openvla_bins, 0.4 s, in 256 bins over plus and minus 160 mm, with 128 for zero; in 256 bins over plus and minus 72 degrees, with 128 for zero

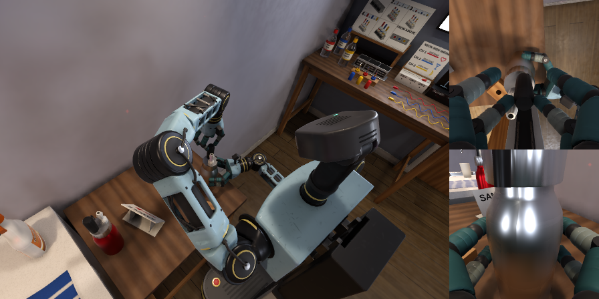R -65 102 1018, -95 21 -21, -30 -77 57, 66, tips 19 -41 131, 19 42 131, -19 42 131, -19 -42 131. L -61 -29 904, -16 57 81, 77 -45 46, 48, tips 18 32 131, 19 -33 131, -19 -19 132, -19 19 132. Base. Camera 951, 11 -62 -77

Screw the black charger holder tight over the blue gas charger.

128 128 128 128 128 128 118 128 128 128 129 128 128 129 128 128 129 128 128 128 128 128 128 128 128 110 128 128 128 128 128 128 128 131 127 128 125 127 128 128 128
